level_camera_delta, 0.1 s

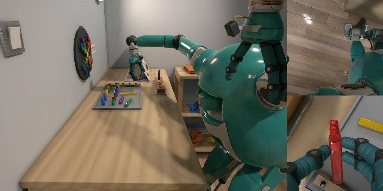R -30 349 1252, 19 95 -25, -81 1 -58, 12, tips 0 -14 145, 12 15 146, -12 15 146. L 238 132 433, 0 100 0, -25 0 97, 126, tips 0 75 145, 12 -74 147, -12 -74 147. Base. Camera 441, 0 35 94, 100 0 0

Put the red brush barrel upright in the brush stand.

R513491496486524491488t500516493i500487495m500488495 L500500500 B500500500
